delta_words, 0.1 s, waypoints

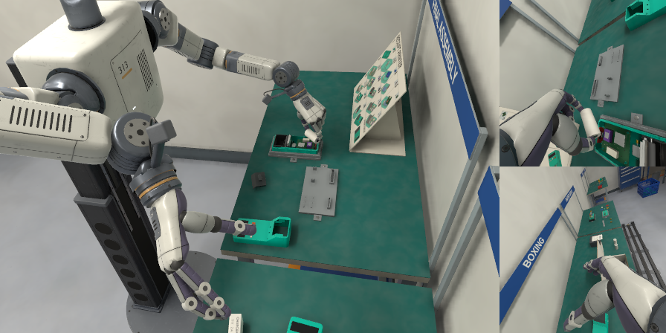R -62 459 299, 81 56 -15, -33 23 -92, 96, tips 15 -12 123, 21 106 124, 4 106 125, -13 107 122, -28 104 102. L 141 854 1079, 20 97 12, -53 0 85, 35, tips 14 -12 124, 15 -80 125, 7 -45 64, -10 -43 56, -22 -42 51. Camera 961, -6 68 73, 100 9 0

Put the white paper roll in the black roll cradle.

R left 1 down 1 L left 48 up 6 away 20 cw 17 tipright 1 close 15t500492499i501508499m500500500r500500500l500500500
